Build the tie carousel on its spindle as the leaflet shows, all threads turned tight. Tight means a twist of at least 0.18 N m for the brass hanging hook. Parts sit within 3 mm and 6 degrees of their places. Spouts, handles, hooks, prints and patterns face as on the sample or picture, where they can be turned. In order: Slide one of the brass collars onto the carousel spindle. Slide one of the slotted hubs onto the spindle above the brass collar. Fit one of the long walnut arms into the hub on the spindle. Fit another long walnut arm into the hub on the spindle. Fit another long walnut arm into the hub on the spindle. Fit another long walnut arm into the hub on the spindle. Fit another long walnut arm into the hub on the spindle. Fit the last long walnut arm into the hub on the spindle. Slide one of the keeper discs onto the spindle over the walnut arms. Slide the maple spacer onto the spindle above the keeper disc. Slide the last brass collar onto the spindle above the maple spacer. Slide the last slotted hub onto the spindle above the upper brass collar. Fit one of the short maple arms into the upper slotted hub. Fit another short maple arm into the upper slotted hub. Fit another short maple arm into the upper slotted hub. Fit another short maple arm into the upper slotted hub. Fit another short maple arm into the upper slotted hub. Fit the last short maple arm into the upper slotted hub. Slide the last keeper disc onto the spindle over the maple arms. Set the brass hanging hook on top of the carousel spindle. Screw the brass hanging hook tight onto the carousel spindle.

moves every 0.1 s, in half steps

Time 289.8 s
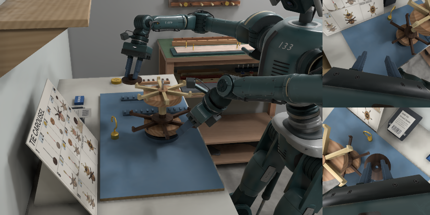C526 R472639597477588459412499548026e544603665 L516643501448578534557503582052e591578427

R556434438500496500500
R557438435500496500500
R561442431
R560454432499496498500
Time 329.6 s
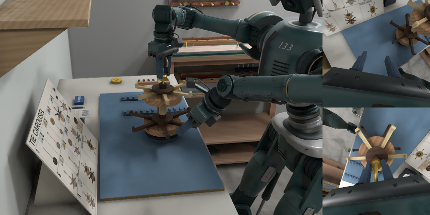C526 R502627568500600499434499425029e524592638 L516643501448578534557503582052e591578427

R501496497495498493500
R502494495490498487500
hold
R499498498497500497500
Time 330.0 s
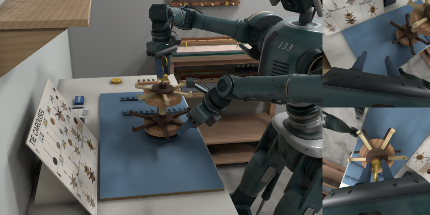C526 R502627568506600494434500425029e524593639 L516643501448578534557503582052e591578427

hold
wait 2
R500502500
R500506500
R500510500
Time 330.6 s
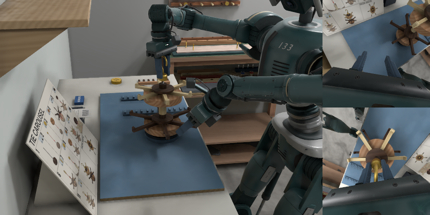C526 R502627568506600494434499425029e524593639 L516643501448578534557503582052e591578427

R500510500
R502510499
R503508501
R503508501
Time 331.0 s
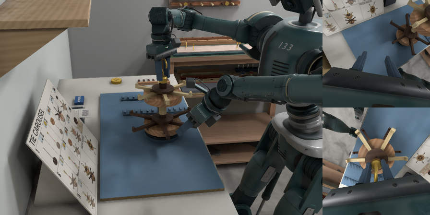C526 R502629568506600494434499425029e524594639 L516643501448578534557503582052e591578427

R500508500
hold
R502508499
hold
hold
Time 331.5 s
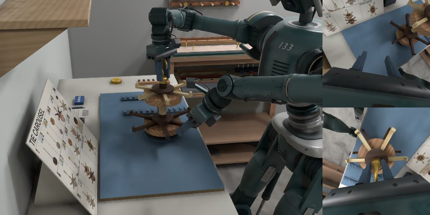C526 R502630568506600494434499425029e524594639 L516643501448578534557503582052e591578427

R500506500499516498500
R500506500499532498500
R502506499500538500500
R502506499500538500500
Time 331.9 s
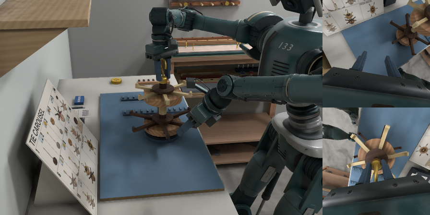C526 R502630568505600493420499440029e525594640 L516643501448578534557503582052e591578427

R500506500500538500500
R500506500499538498500
R500506500500540500500
R502506499500538500500
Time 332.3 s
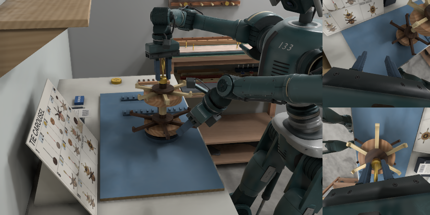C526 R502630567503600491406499465029e525594641 L516643501448578534557503582052e591578427

R500506500500538500500
R500506500500538500500
R500506500502538499500
R501506502504540500500
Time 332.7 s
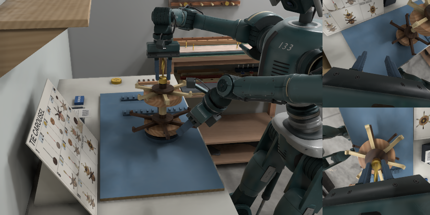C526 R501630567500600491400500491029e525594641 L516643501448578534557503582052e591578427

R501506502506538499500e499492498
R501506502506538499500
R501506502508538499500
R501506502508540499500
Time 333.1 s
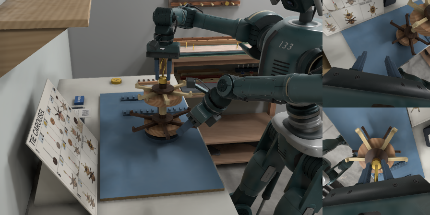C526 R501630568499600495401500516029e525592640 L516643501448578534557503582052e591578427

R501506502507540497500
R501506502507536497500
R503506501505522498500
hold
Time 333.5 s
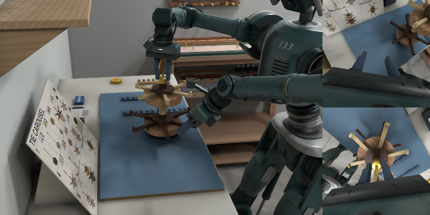C526 R501630568499600499408500538029e524591638 L516643501448578534557503582052e591578427

hold
R501506502500548500500
R501506502500594500500e503490501
R501506502500612500500
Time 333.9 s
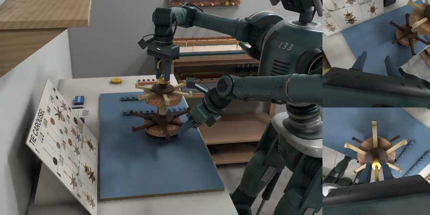C526 R501630568499600499425500566029e524590638 L516643501448578534557503582052e591578427

R501506502502612499500
R501506502501614497500
R501506502499616498500
R503506501500612500500
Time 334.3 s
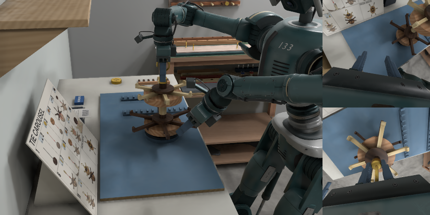C526 R501630568499600499508501600029e525589638 L516643501448578534557503582052e591578427

R503504501500614500500e503488503
R503504501500614500500
R503504501500614500500
R503502501500614500500
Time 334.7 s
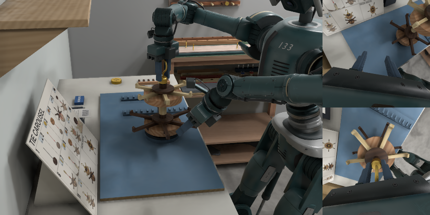C526 R501630568499600500578501562029e525586639 L516643501448578534557503582052e591578427

R503502501500610500500
R503502501500592500500
R502500499500568500500
R500500500500556500500e503490501
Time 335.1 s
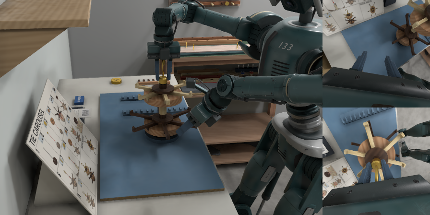C526 R502630568500600500600500505029e526585639 L516643501448578534557503582052e591578427

R502502499500552500532e511460500
R502500499500534500500e513454499
R500500500500514500500
hold
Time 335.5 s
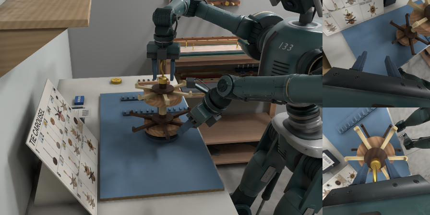C526 R502630568500600500599500485054e527579639 L516643501448578534557503582052e591578427

hold
R500500500
R500500500500494500500
R500500500500460500500
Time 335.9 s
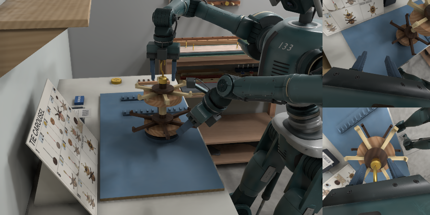C526 R502630568500600500599500486061e527579639 L516643501448578534557503582052e591578427

R500500500500420500500
R500500500500400500500
R500500500500396500500
R500500500500394500500
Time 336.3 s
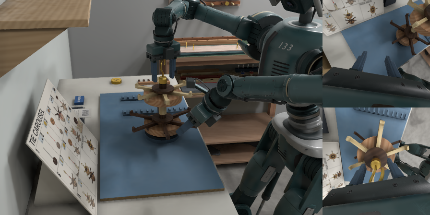C526 R502630568500600500581500558061e527582639 L516643501448578534557503582052e591578427

R500500500500394500500e497506499
R499500498500392500500
R500500500500392500500
R500500500500394500500
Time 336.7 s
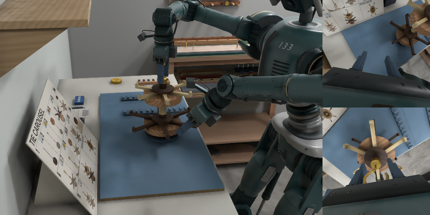C526 R502630568500600500516500599061e526584639 L516643501448578534557503582052e591578427

R500500500500394500500
R500500500500394500500
R500500500500394500500e499502498
R500500500500394500500
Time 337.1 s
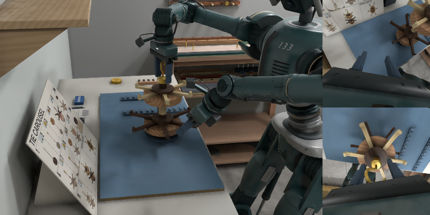C526 R502630568500600500450500586061e526586639 L516643501448578534557503582052e591578427

R500500500500394500500
R500500500500394500500
R500500500500398500500
R500500500500434500500
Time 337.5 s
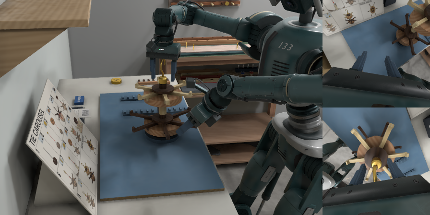C526 R502630568499600499402500521061e525588639 L516643501448578534557503582052e591578427

R500500500500472500500
hold
R500502500502500499460
R500500500502500499460
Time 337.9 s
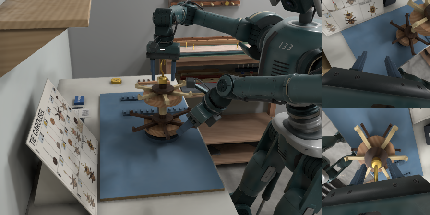C526 R502630568500600500401500515054e525588639 L516643501448578534557503582052e591578427

R500500500500500500460
R500500500498500501460
R500500500500500500460
hold
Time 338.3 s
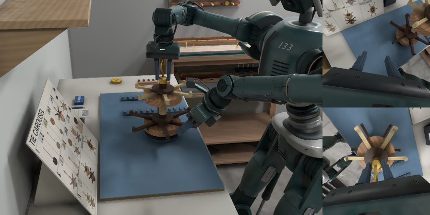C526 R501630568500600500401500515029e525588639 L516643501448578534557503582052e591578427

R502500499500506500500
R502500499500540500500
R502502499500580500500
R502502499500600500500e503488501
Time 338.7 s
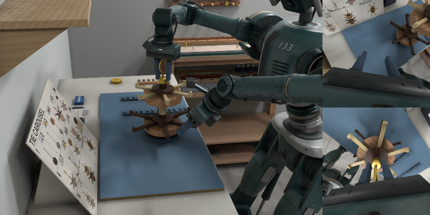C526 R502630568500600500410500543029e525588639 L516643501448578534557503582052e591578427

R500504500500606500500
R500504500500606500500
R500504500500608500500
R500506500500606500500
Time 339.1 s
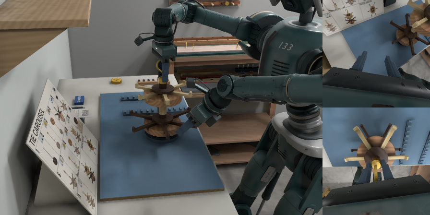C526 R502630568500600500466500594029e525586639 L516643501448578534557503582052e591578427

R500506500500606500500e503490503
R500506500500606500500
R501506502500606500500
R501504502500608500500
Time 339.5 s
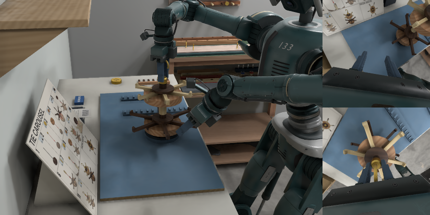C526 R502630568500600499551501586029e526583639 L516643501448578534557503582052e591578427

R501504502500606500500e504486500
R501502502500608500500
R501502502500608500500
R501502502500608500500
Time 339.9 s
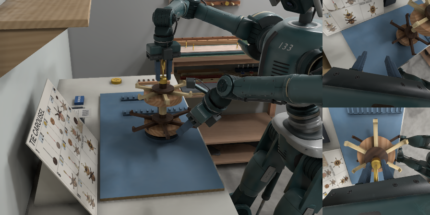C526 R502630568500600499597501525029e527581639 L516643501448578534557503582052e591578427

R501500502502602499532
R501500502502568499500
R500500500500528500500
hold
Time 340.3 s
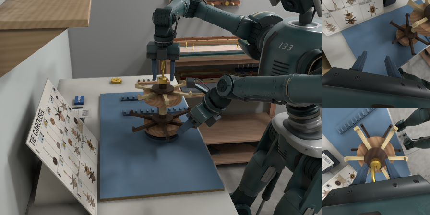C526 R502630568500600499599500484054e527580639 L516643501448578534557503582052e591578427

hold
hold
R500500500500494500500
R500500500500458500500
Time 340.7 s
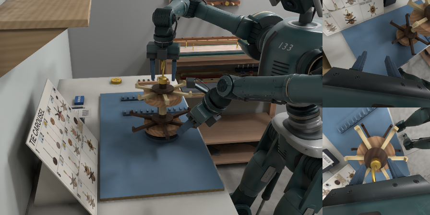C526 R502630568500600499599500490061e527580639 L516643501448578534557503582052e591578427

R500500500500416500500e499500498
R500500500500396500500
R500500500500390500500
R500502500500388500500
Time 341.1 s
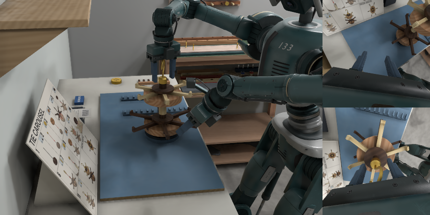C526 R502630568500600499579500561061e527581639 L516643501448578534557503582052e591578427

R498500501500388500500
R500500500500390500500
R500500500500388500500
R500500500500390500500
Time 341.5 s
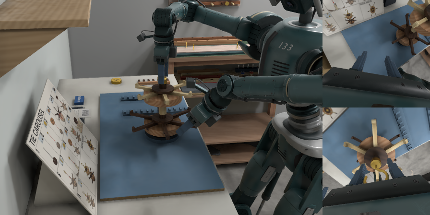C526 R502630568500600500510500599061e526584639 L516643501448578534557503582052e591578427

R500500500500388500500e498506501
R500500500500388500500
R500500500500390500500
R500500500500388500500
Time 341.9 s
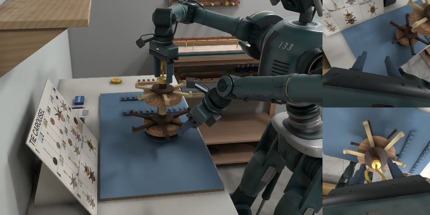C526 R502630568500600500434500575061e525586639 L516643501448578534557503582052e591578427

R500500500500390500500
R500502500500388500500e499504498
R500500500500394500500
R500498500500430500500
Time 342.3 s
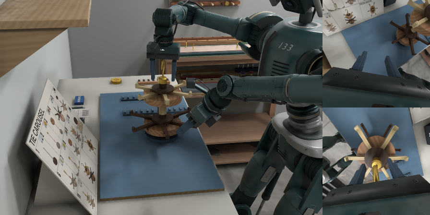C526 R502630568500600500400500508061e525588639 L516643501448578534557503582052e591578427

R500500500500472500500
hold
R500500500500500500460
R500500500500500500460
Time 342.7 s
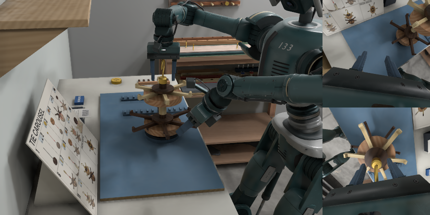C526 R502630568500600500400500503061e525588639 L516643501448578534557503582052e591578427

R500500500500500500460
R500500500500502500460
R500500500500502500460
R500500500500500500467
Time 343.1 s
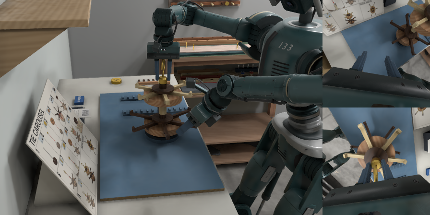C526 R501630568499600500400499503029e525588639 L516643501448578534557503582052e591578427

R502500499
hold
R502500499500504500500
R502500499500540500500
R502502499500584500500
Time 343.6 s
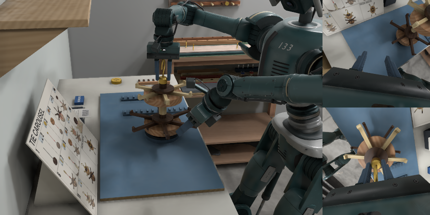C526 R502630568499600500400499507029e525588639 L516643501448578534557503582052e591578427

R500502500500606500500
R500504500500610500500
R500504500500612500500e503488501
R502504499500610500500
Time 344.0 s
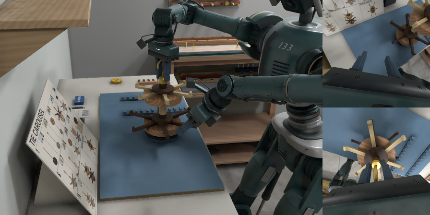C526 R502630568500600500441500581029e525586639 L516643501448578534557503582052e591578427

R500506500500610500500
R500506500500610500500
R500506500500612500500
R501504502500606500500e504484500
